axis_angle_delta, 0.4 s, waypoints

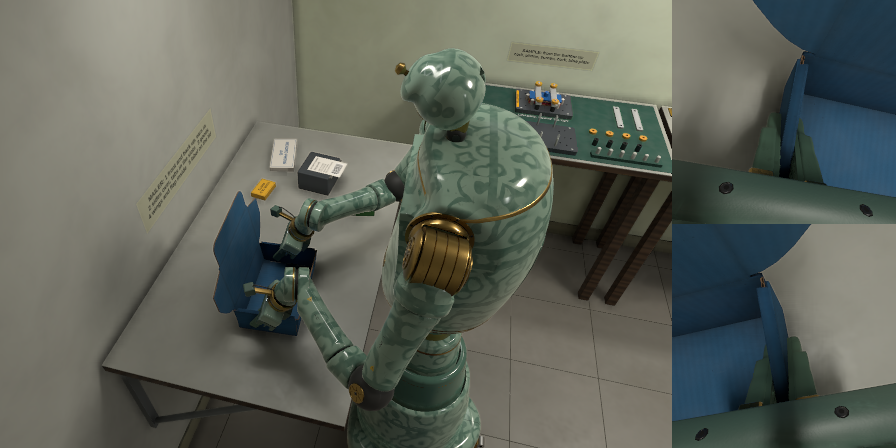R 453 -93 34, 53 3 -85, 5 -100 0, 9. L 440 142 41, 55 3 -83, 5 -100 0, 8. Base. Camera 85 824 1145, 15 -69 -71, -98 -22 1

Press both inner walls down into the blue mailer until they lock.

right position: 0.1 -0.4 -0.2; rotation: -0.59 0.49 0.64 0.1; gripper: 0.0
left position: 0.0 0.0 -0.6; rotation: 0.16 0.99 0.06 1.8; gripper: 0.0
base: 0.0 0.0 0.0
